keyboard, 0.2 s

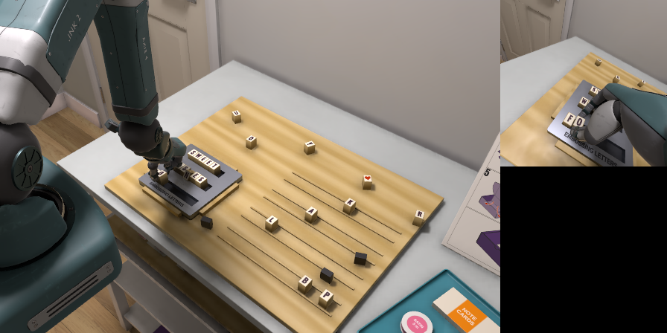R -210 775 825, -31 95 8, 65 15 75, 10, tips 15 27 124, 15 61 126, 6 43 71. Base. Camera 1627, -1 68 74, 100 1 0

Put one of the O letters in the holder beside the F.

> a2 f3 i3 x10
